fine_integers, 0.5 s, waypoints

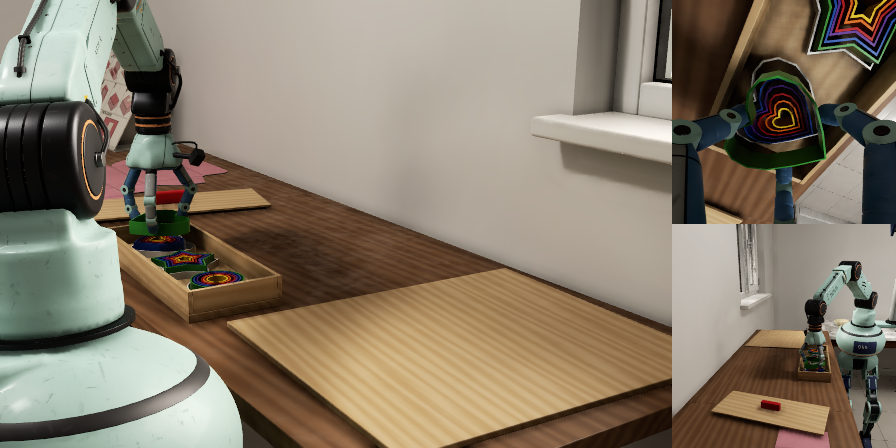R 517 -342 912, -1 1 -100, 3 100 1, 70, tips 0 -42 146, 37 21 147, -38 22 147. Base. Camera -955 249 1325, 81 -53 -26, -54 -84 0
51653,-34223,91171,-452,-31287,-164,6963,0,-4222,14649,3721,2142,14667,-3751,2159,14679,0,0,0

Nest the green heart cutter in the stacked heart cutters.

51751,-34186,89613,-316,-31243,-47,5482,0,-3675,14583,3016,1717,14570,-3046,1738,14585,-10,-4,0
